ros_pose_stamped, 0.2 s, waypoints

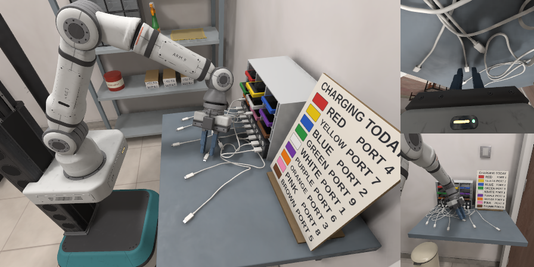R 560 -90 24, -19 -46 -87, 92 -39 0, 21. Camera 559 -555 508, -3 75 -66, 100 0 -5
pose: {position: {x: 0.5598, y: -0.0896, z: 0.0245}, orientation: {x: 0.806, y: 0.533, z: -0.214, w: 0.144}}
gripper: {position: 0.0209}

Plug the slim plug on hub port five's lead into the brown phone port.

pose: {position: {x: 0.5594, y: -0.0892, z: 0.0152}, orientation: {x: 0.806, y: 0.533, z: -0.213, w: 0.145}}
